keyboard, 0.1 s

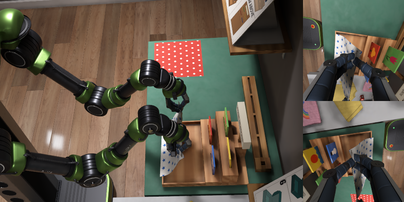R -4 1213 651, 11 99 3, -99 11 5, 0, tips 0 -4 147, 12 5 147, -12 5 147. L -2 1213 839, 12 99 -4, 99 -12 4, 0, tips 0 6 146, 12 -5 147, -12 -5 147. Base. Camera 1433, -7 81 58, 100 9 0

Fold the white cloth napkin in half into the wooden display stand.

R> d9 f6 j1 L> d9 f6
